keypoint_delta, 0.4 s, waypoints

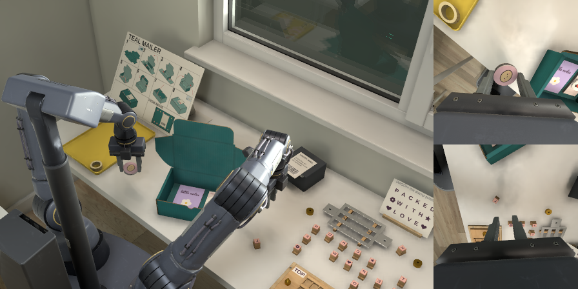R 156 1159 1056, 0 100 0, 57 0 82, 26. L -287 1225 1261, 0 100 0, 100 0 -3, 48. Base. Camera 1343, 0 66 75, 100 0 0

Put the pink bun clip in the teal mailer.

R501500500 L645499461495500499504500501 B500500500
